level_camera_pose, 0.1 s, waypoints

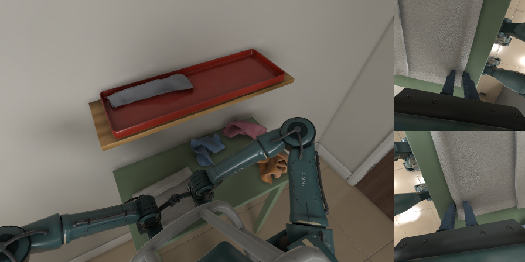R 0 821 354, -4 100 7, -45 -7 89, 20. L -152 820 272, -3 100 6, 44 7 -89, 20. Base. Camera 836, -1 75 67, 100 1 0
R500705339496600507455493589020 L462705318497600506544507411020 B500500500

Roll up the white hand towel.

R500705339497600506455493589013 L462705319497600506544506411012
